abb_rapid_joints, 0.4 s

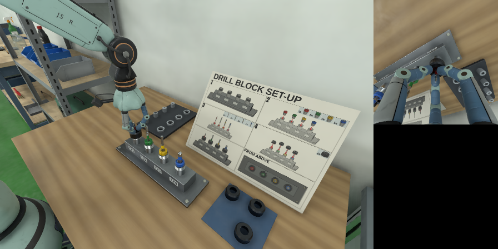R joints 11 1 118 2 52 -43, 356 -73 115, -1 0 -100, 86 51 -1, 9, tips 0 -16 145, 10 6 144, -9 4 143. Torso joints 226. Base. Camera 107 -513 481, 62 51 -59, 65 -76 1
MoveAbsJ [11.3,1.0,117.7,2.0,52.3,-43.1], vmax, fine, tool0;
g_MoveTo 8.9;
Set_thumb [0.0,-15.8,144.9];
Set_index [9.8,5.7,143.6];
Set_middle [-9.1,4.4,143.4];
Set_torso [226.0];
Set_base [0.0,0.0,0.0];

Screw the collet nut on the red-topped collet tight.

MoveAbsJ [11.3,1.7,117.9,2.9,51.4,12.6], vmax, fine, tool0;
g_MoveTo 5.5;
Set_thumb [0.0,-11.8,144.4];
Set_index [8.9,5.5,143.4];
Set_middle [-8.7,4.4,143.5];
Set_base [0.2,0.0,0.0];
